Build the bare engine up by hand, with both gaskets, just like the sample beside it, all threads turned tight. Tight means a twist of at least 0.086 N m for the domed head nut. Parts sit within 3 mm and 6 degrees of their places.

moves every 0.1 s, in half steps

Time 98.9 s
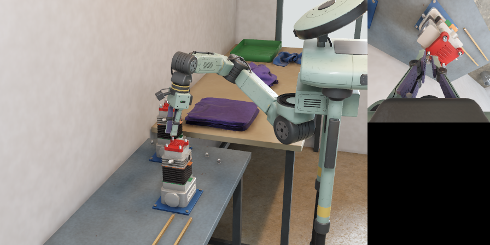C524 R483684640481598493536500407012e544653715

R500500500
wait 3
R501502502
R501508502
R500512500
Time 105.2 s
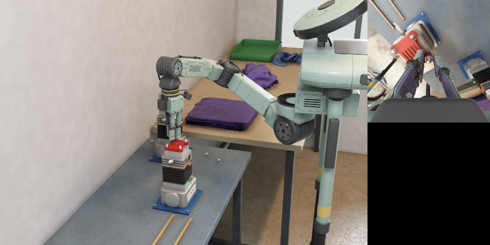C524 R483687641500600500434500575020e535654708

R500500500500386500500e499498498
R500500500500386500500e498506501
R500500500500386500500e503498501
R500500500500386500500e498504501
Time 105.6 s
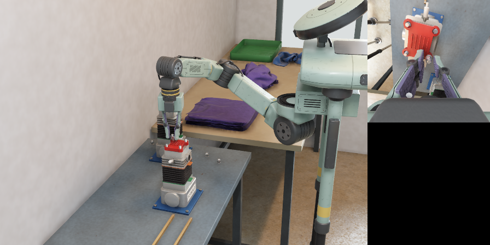C524 R483687640500600500400500503020e535655708

R500500500500386500500e501500502
R500500500500390500500e498506501
R500500500500388500500e503498501
R500500500500386500500e500500500
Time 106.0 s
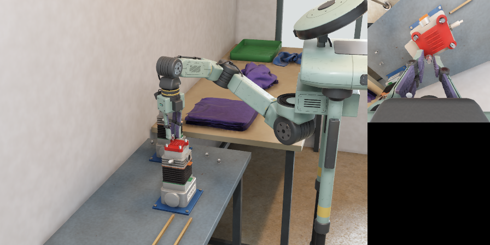C524 R483687641500600500430500429020e535655708

R500500500500388500500e504492500
R500500500500386500500e498504501
R500500500500386500500e503498501
R500500500500386500500e496508502
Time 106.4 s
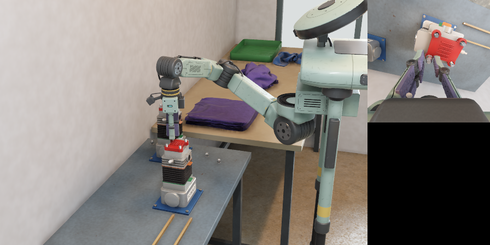C524 R483687641500600500504500400020e535655708

R500500500500414500488
R500500500500460500500
R500500500500516500500e504494500
R500500500500568500500e518472501
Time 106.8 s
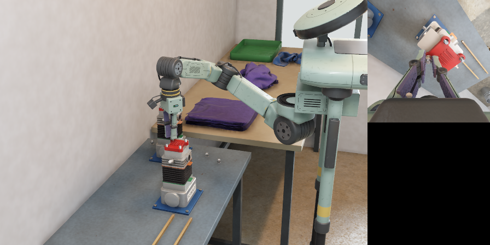C524 R483687640500600500536500407013e534656708

R499500503500600500500
R499500503500614500500e525454498
R499500503500616500500
R501500502500616500500e516472497
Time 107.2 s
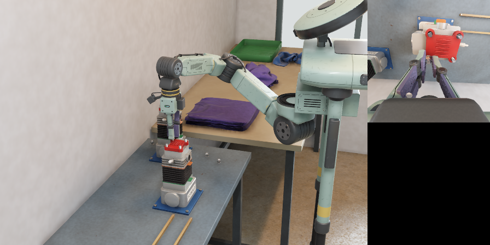C524 R483687640500600500462500407012e538648708

R501500502502614499500
R501500502502616499500e504492498
R501500502500614500500e502496499
R501500502500614500500e498504501
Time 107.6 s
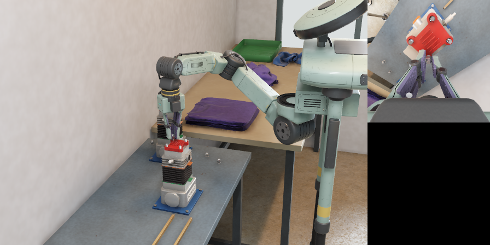C524 R483687640500600500407500464012e540646708

R501500502500614500500e498502501
R501500502500614500500e500500500
R501500502500616500500e498504501
R501500502499612498500e499500498
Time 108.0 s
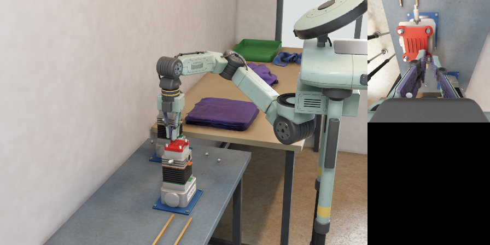C524 R482687640499600500411500545012e539647708

R503500501499612498500e497502499
R503500501500610500500
R502500499500612500500e500498500
R502500499500612500500e496504500
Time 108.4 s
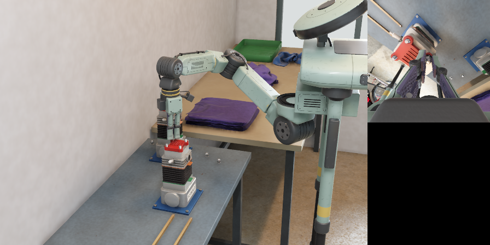C524 R483687641499600500471500596012e540646708

R502500499499612498500e497502499
R500500500499612498500e497504499
R500500500500612500500e499500498
R500500500500612500500e496504500
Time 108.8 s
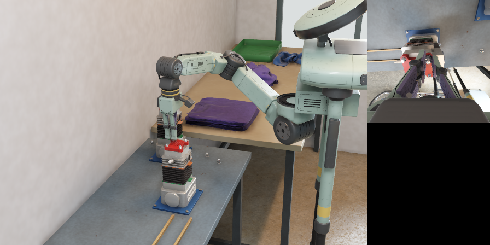C524 R483687641500600500549500587012e540646708

R500500500500614500500
R500500500500614500500e500500500
R500500500500614500500e497504499
R500500500500614500500e497502499
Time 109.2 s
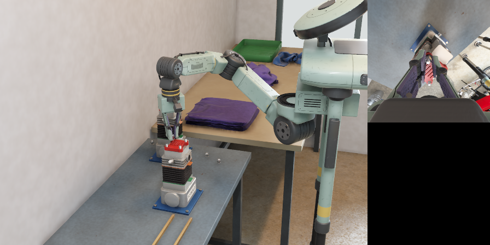C524 R483687641500600500597500524012e540646708

R500500500500590500500
R498500501500544500500
hold
hold
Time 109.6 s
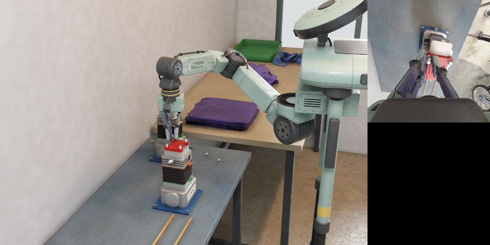C524 R483687640500600500599500483012e540645708

R498498501500454500510
R498498501501408502508
R500500500500388500500e476544504
R500500500500386500500
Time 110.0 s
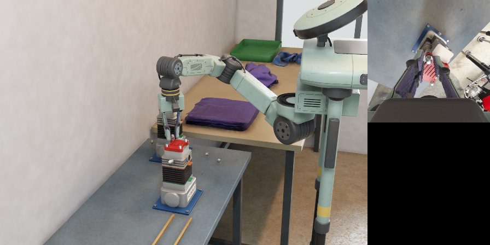C524 R483687641500600500594500534020e537651709

R500500500500388500500e487522499
R500500500500388500500e493508499
R500500500502386499500e499498498
R500500500500386500500e497502499
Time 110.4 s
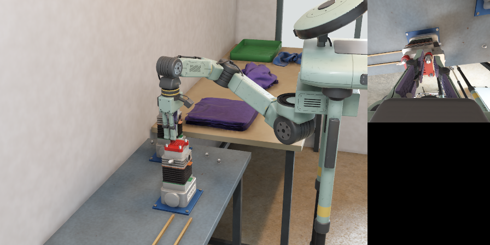C524 R483687641500600500538500592020e535655709

R500500500500388500500e500500500
R500500500500386500500e500500500
R500500500500388500500e500500500
R500500500500388500500e500502500
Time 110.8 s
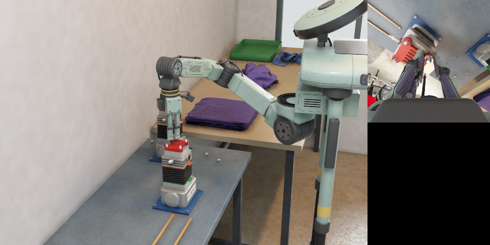C524 R483687641500600500460500592020e535655708

R500500500500386500500e504494500
R500500500500386500500e500502500
R500500500500386500500e503496501
R500500500500384500500e496508502
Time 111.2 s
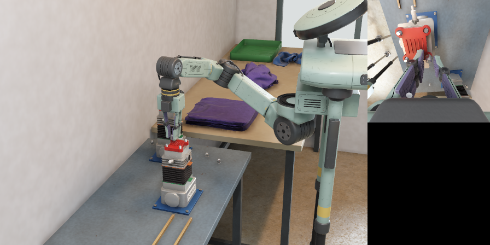C524 R483687641500600500405500532020e535655708

R500500500500388500500e501500502
R499500498500388500500e498504501
R500500500500388500500e503496501
R500500500500386500500e498506501
